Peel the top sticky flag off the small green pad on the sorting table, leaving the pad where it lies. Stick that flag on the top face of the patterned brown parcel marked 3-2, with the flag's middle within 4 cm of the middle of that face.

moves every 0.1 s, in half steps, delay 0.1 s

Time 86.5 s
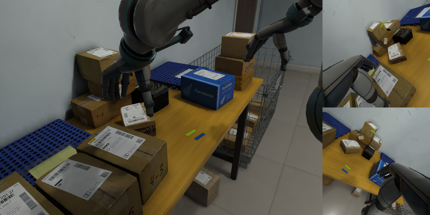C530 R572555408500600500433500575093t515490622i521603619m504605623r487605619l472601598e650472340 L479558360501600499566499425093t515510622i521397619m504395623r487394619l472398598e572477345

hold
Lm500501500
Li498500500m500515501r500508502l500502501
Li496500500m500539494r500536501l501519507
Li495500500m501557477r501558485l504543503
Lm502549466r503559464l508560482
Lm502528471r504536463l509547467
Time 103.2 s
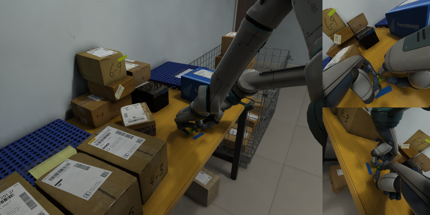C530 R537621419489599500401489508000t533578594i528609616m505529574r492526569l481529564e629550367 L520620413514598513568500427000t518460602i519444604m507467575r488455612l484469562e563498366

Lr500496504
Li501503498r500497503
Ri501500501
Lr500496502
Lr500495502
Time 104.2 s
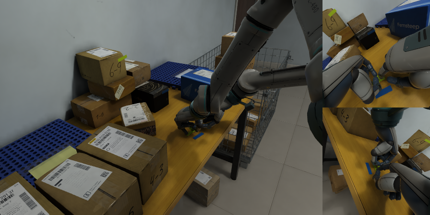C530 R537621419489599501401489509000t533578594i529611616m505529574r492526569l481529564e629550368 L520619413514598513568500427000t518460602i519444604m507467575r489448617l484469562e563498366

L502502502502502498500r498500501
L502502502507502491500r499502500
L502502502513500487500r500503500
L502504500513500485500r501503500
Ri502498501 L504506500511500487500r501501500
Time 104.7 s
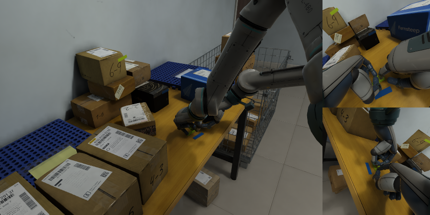C530 R537621419489599500401489509000t533578594i528611615m505529574r492526569l481529564e629550368 L520619414521596520568500426000t518460602i519443605m507467575r488454615l484469562e557497365

L504508502r501497501
Ri502497501 L504510502r501492503
Lr501489504
Lr500487505
Lr498486506
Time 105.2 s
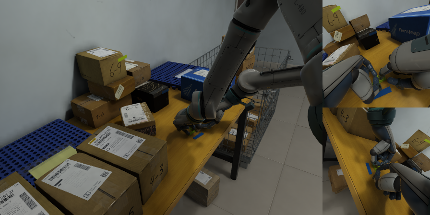C530 R537621419489599501401489509000t533578594i528610615m505529574r492526569l481529564e629550367 L520619413523595522568500427000t518460602i519444604m507467575r490454614l484469562e555498366

Ri502497501 Lr497486506
L504508502500502498500r496486506
L502508502498502500500r495487506
Ri502496502 L502504502491500509500r495488505
L500504502482500520500r497490505
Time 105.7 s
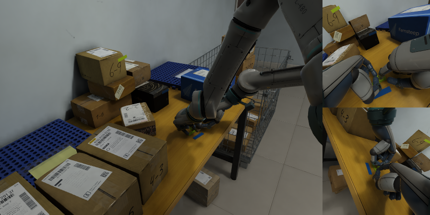C530 R537621419489599501401489509000t533578594i529610616m505529574r492526569l481529564e629550367 L520619413520596519568500426000t518460602i519443605m507467575r487450615l484469562e557497365

Ri502497502 L500504500480500522500r499492504
Ri502498501 L498502498482500520500r502497502
L494504497483500518500r503502501
R500506496i501499500 L492504495487500515500r503507498
L491502493491500511500r501506497
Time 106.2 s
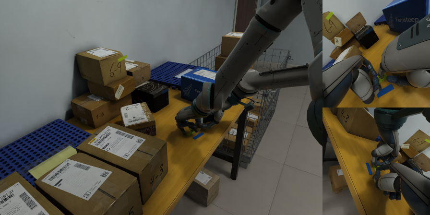C530 R537622418490599500401490508000t533578594i531610616m505529574r492526569l481529564e629550367 L518620412503600503568500426000t518460602i520445603m507467575r489447618l484469562e571500366

L493502493493500507500
R500504498i499498501 L494504495
R500502498 L494504497r499500500
Ri498497501
hold
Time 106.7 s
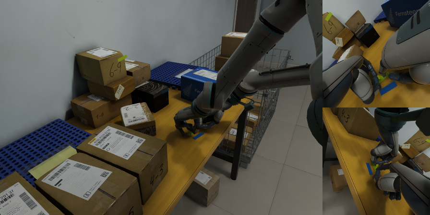C530 R537621418490600500401490508000t533578594i530610616m505529574r492526569l481529564e629549367 L517620411500600500568500426000t518459602i520445603m507467575r488451616l484469562e572501366

hold
R500500500
R500498500i499498501
R502496500
R504494502i499499501
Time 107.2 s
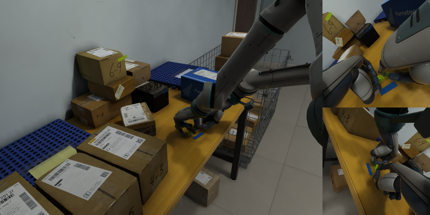C530 R537621418491600500401491508000t533578594i529609616m505529574r492526569l481529564e629549368 L517620411500600500568500426000t518460602i520446603m507467575r488451616l484469562e572501366

R506496505
R507498507
R506498505i500501499
R506498505
R504500504
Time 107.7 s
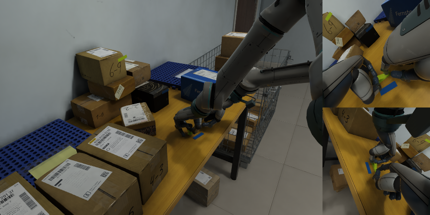C530 R539620420491600501401491508000t533578594i528609616m505529574r492526569l481529564e630548368 L517620411500600500568500426000t518460602i520446603m507467575r488451616l484469562e572501366

hold
hold
hold
R504500502
R506502503
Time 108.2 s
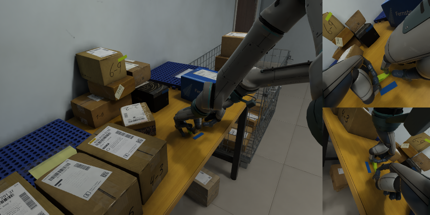C530 R539620420491600500401491508000t533578594i529610616m505529574r492526569l481529564e631548369 L517620411500600500568500426000t518460602i520446603m507467575r488451616l484469562e572501366

R504504504
R502506502
R500506500
R500506500 L502500500
L504500502
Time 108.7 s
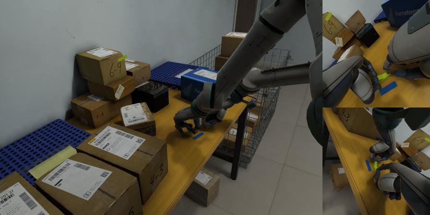C530 R540621420491600500401491508000t533578594i529610615m505529574r492526569l481529564e630549368 L517620411500600500568500426000t518460602i520446603m507467575r488451616l484469562e572501366

R500504500i500499501
L502500504
R500506500
L502502502
Ri500499500
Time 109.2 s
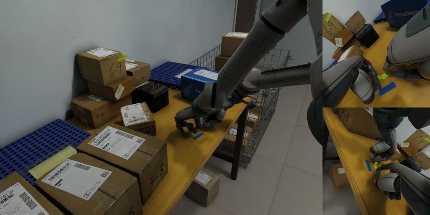C530 R540622420490600501401490508000t533578594i529611616m505529574r492526569l481529564e630550368 L518620411500600500568500426000t518460602i520446603m507467575r488451616l484469562e573501366

hold
hold
Ri500498501
hold
L502500504
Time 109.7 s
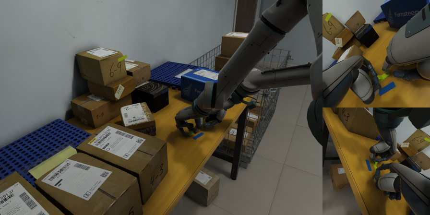C530 R540622420490600501401490508000t533578594i529611615m505529574r492526569l481529564e630550368 L518620411500600500568500426000t518460602i520446603m507467575r488451616l484469562e573501366

L506498505
L509498507502500498500
L507500507504500496500
L505500508504500496500
L506498505506500495500
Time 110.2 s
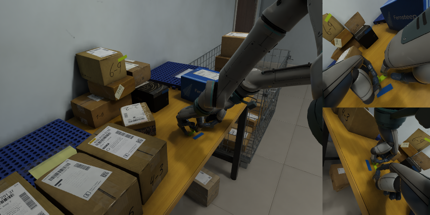C530 R540622420490600500401490508000t533578594i529611615m505529574r492526569l481529564e630550368 L520620413503600502568500426000t518460602i520446603m507467575r488451616l484469562e572501366

Ri499497501 L504498504507500493500
L502498502507500491500
L500498502507500491500
Ri499497502 L500498502507500491500
L502496502513502487500
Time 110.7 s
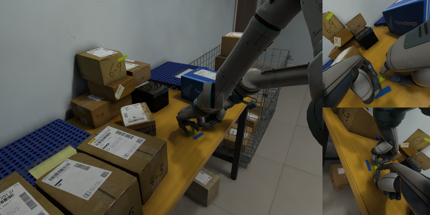C530 R540621420490599500401490508000t533578594i529610615m505529574r492526569l481529564e630550368 L521619414509599509568500427000t518460602i520446603m507467575r488451616l484469562e567498365

L500496500516502481500
L498496498518500478500
Ri500496501 L496496498518500480500
L496496498515500483500
Ri500498501 L496498498511500487500
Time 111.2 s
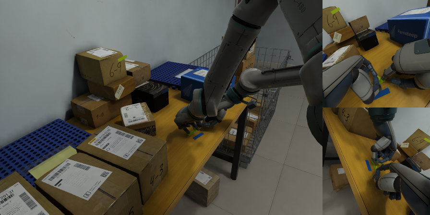C530 R540622420490599501401490508000t533578594i529610616m505529574r492526569l481529564e630550368 L521618414526594524567500426000t518460602i520446602m507467575r488451616l484469562e551495364

L498498498511500489500
L498498498509500491500
Ri500499500 L498500500505500494500
hold
hold
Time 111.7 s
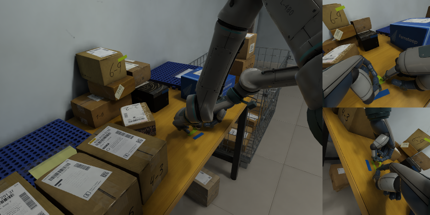C530 R540622420490600501401490508000t533578594i529611615m505529574r492526569l481529564e630550368 L521617414532590530567500426000t518460602i520446602m507467575r488451616l484469562e545495363

R500504498i499497501 L500500500
hold
hold
hold
R500500500
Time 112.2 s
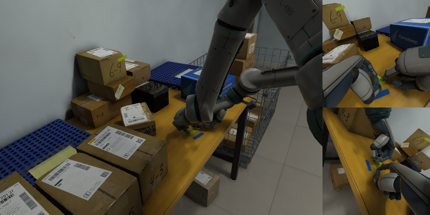C530 R540622420490600500401490508000t533578594i528610615m505529574r492526569l481529564e630550368 L521617414532590530567500426000t518460602i520446602m507467575r488451616l484469562e545495363

R500498500i500497501
R502496500
R504494502
R509492507i500498501
R511492509i500501500
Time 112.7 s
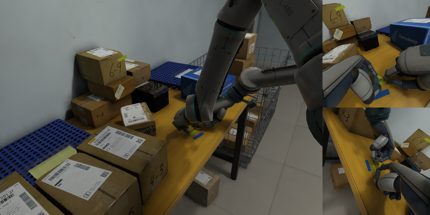C530 R540620421491600501401491508000t533578594i528607616m505529574r492526569l481529564e631548369 L521617414532590530567500426000t518460602i520446602m507467575r488451616l484469562e545495363

R515492513i501503499
R517492515
R519488516 L500498500498500502500
R522484518 L500494500495500506500
R522476518 L500490500491500511500
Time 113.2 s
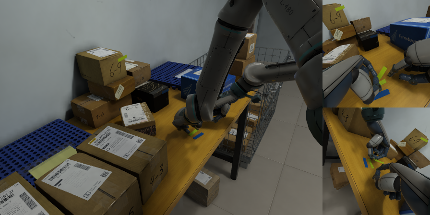C530 R545617425491600501401491508000t533578594i529610616m505529574r492526569l481529564e635547371 L521616414531591528567500426000t518460602i520446602m507467575r488451616l484469562e547495363

R519470514 L500484500487500513500
R515466511 L498480498485498515500
R511462509 L498478498485498515500
R506476505 L500486500491500511500
L500496500
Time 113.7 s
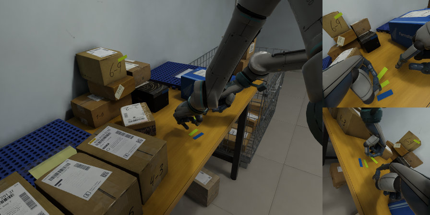C530 R549609428491600501401491508000t533578594i529610616m505529574r492526569l481529564e639541373 L520612413519597518568500426000t518460602i520446602m507467575r488451616l484469562e557491361

hold
R498500500
hold
L500496500
R504486498500504498500 L496480500496500502500
